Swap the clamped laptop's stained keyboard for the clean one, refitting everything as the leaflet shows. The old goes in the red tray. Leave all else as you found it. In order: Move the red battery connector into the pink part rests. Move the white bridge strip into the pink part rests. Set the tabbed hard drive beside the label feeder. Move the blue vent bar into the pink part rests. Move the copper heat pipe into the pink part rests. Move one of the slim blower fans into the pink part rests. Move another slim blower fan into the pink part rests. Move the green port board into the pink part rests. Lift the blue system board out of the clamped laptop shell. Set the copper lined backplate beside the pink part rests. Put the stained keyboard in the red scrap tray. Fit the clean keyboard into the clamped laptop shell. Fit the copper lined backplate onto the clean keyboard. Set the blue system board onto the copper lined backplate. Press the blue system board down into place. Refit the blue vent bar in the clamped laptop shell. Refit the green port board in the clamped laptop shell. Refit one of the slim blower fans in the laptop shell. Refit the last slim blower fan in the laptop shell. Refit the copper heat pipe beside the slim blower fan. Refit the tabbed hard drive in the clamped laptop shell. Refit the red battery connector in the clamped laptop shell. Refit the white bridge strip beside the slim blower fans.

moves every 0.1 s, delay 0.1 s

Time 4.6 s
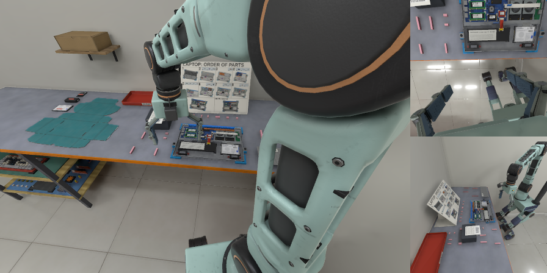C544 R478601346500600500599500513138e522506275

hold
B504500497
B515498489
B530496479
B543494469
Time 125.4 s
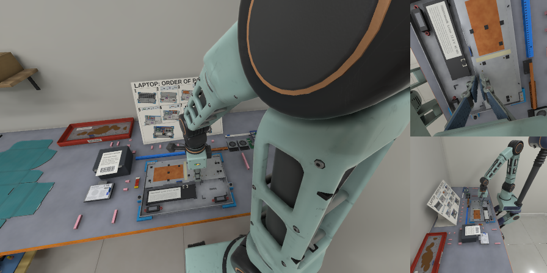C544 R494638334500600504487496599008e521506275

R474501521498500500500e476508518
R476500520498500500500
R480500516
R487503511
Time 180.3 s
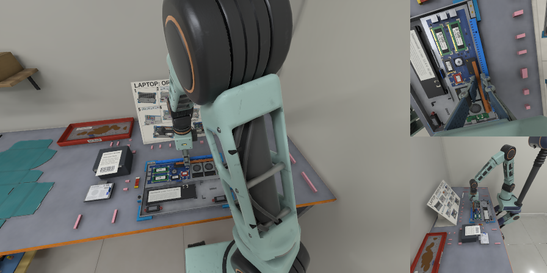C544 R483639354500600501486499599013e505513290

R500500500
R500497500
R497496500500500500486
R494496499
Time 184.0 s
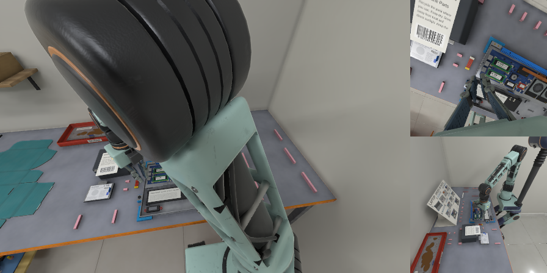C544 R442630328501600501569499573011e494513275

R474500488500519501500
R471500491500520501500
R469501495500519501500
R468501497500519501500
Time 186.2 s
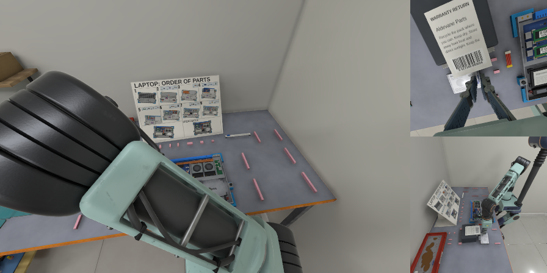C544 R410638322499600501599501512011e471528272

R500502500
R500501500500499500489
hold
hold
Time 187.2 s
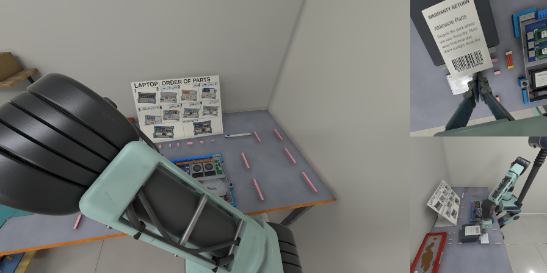C544 R410639322499600501599501513000e471528272

R500493500e501499496
R501486500
R504481500
R514481500
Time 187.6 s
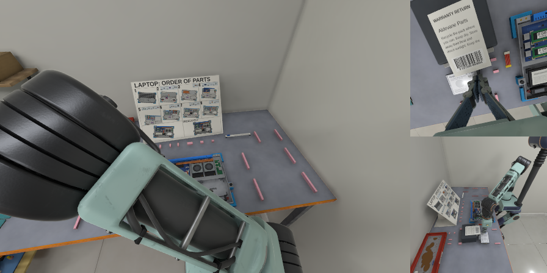C544 R410635322499600501599501513000e472527271

R525486501
R537492502
R547497503
R552499503
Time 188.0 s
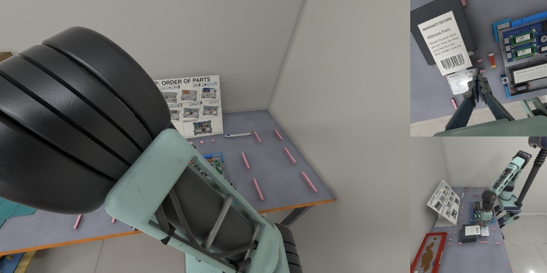C544 R426630323498600501599502513000e484518270

R553500502
R552500502
R553499503
R553499503
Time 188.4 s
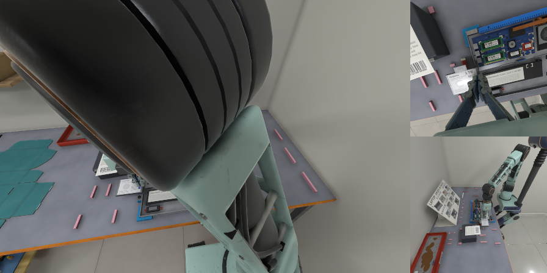C544 R449630323498600501599502513000e499510270

R552499502
R552499502
R552499502
R552500503
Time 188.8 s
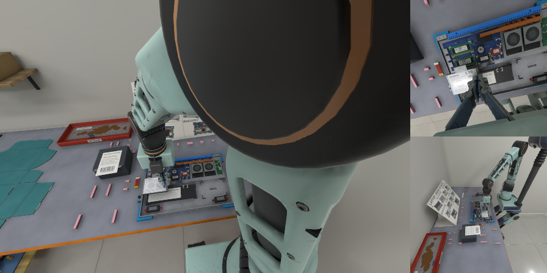C544 R469630324498600501599502513000e511507269

R552500503
R553499503499500500500
R552499503
R552499503
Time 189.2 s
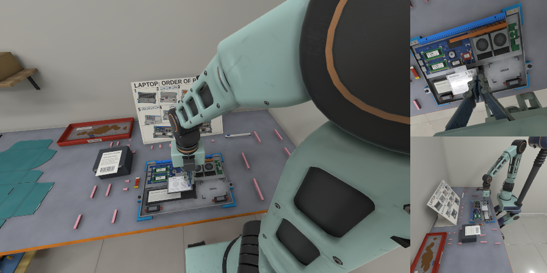C544 R491630325497600500599503513000e527505267

R552500503e533501492
R549501503
R543504502
R532509502
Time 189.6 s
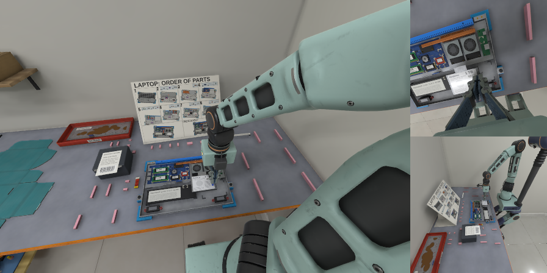C544 R513631325497600500599503513000e541505263

R519514502
R508516501
R503514501
R501508501
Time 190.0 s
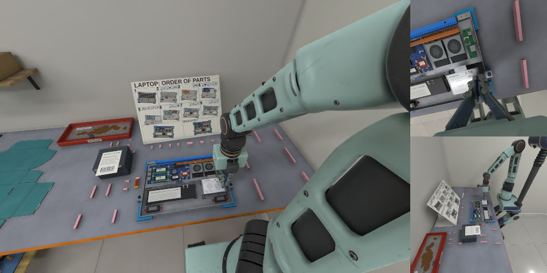C544 R521637325498600500599502513000e536505266

R500503501
R499501500
R499501500
hold
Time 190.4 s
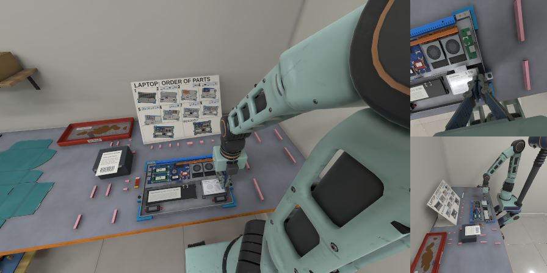C544 R520638325498600500599502513000e534504266

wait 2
R500500500
R500501500500499501500
R500504500
R500506499
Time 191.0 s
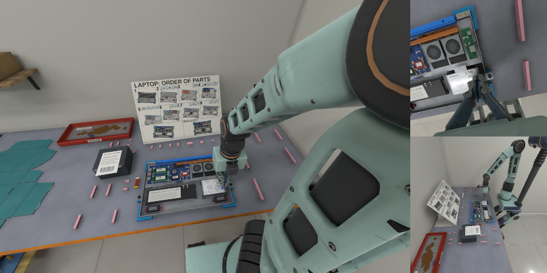C544 R520639326497600500599503514000e534504267

R500507500
R500507500
R500505500
R500503500
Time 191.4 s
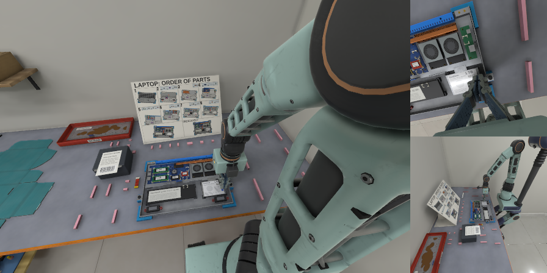C544 R520641325497600500599503514000e529505269

hold
hold
R500501500
R500500500
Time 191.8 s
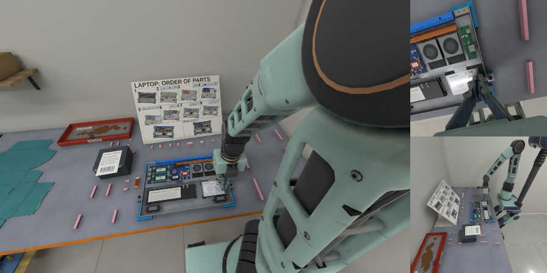C544 R520642326497600500599503514000e528505269

R500498500
R500496500
hold
R500498500
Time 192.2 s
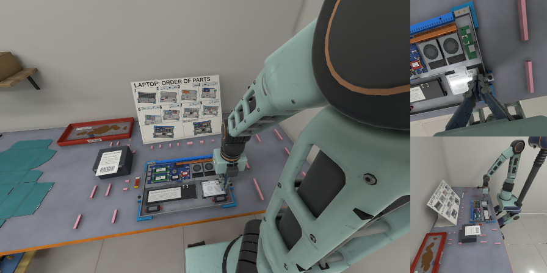C544 R521641325497600500599503514000e530505268

hold
hold
hold
R499500500499501499500
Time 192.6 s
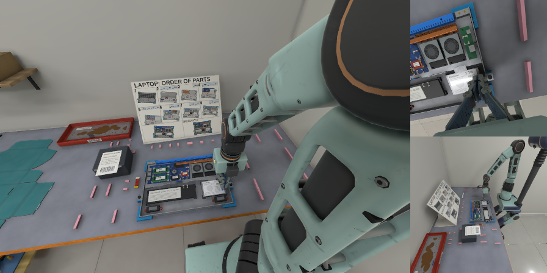C544 R520640325497600500599503514000e531505268

R499501500
R499503500
R500505500
R500504500
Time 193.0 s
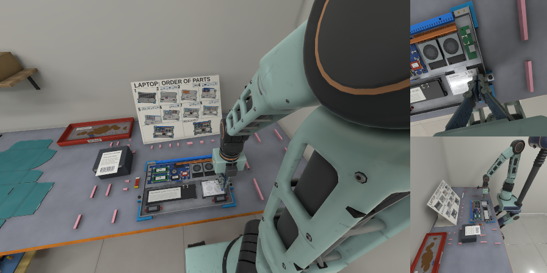C544 R520642325497600499599503513001e528505269

R500503500500500499500
hold
hold
hold
hold
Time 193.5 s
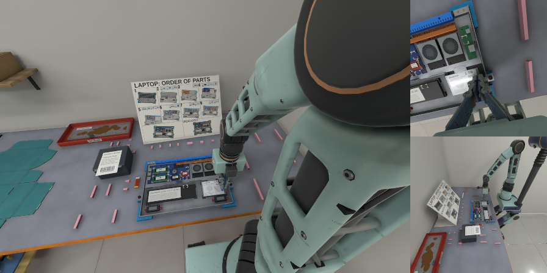C544 R520642326498600499599502513000e527505270

R501503500
hold
hold
R501502500
hold
R501501500
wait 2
R500500500
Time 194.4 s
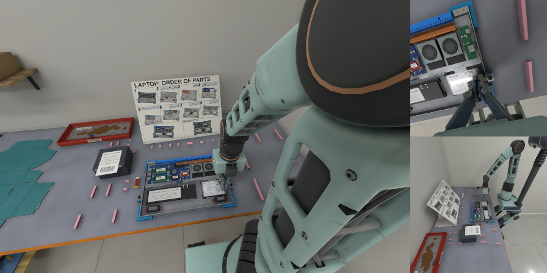C544 R520642325498600499599502513000e528505269

hold
hold
R500500500500499500510
R500500500500499500503
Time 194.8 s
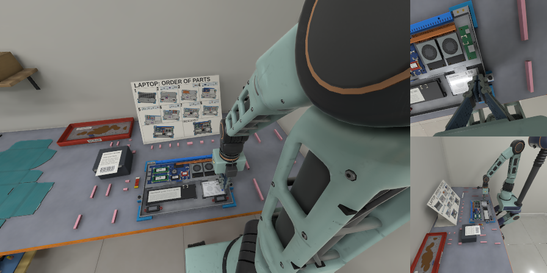C544 R520642325498600499599502514000e528505269

R500500500500500500500
hold
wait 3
R500498500
R500494500
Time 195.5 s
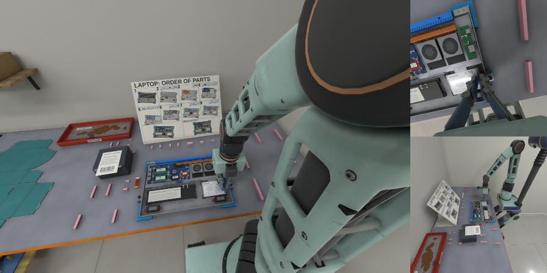C544 R520642325498600499599502514008e528505269

R500486500
R498479500500499500540
R494478500500497500540e533501488
R487482501500494500540
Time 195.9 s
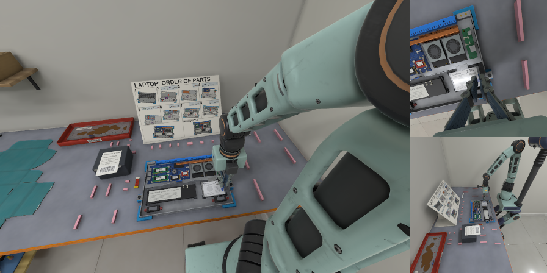C544 R520636325498600499599502514009e537505265

R478489501500489500538
R470495502501485499500
R466499502501483499500
R465501502501482500500
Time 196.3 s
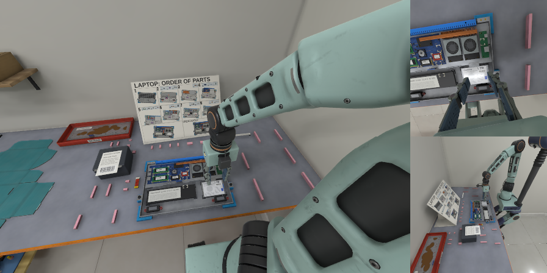C544 R509631326500600500595500532056e537505265

R464501502501481500500
R464500502501481500500
R464500502500482500500
R464500502500482500500
